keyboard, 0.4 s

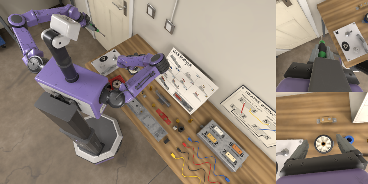R 44 1163 815, 39 82 42, 74 0 -67, 94. L -285 1038 1078, 54 82 20, 12 16 -98, 25. Base. Camera 1250, 6 89 45, 100 -7 0

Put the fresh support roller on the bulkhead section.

R> a1 f37 L> x16
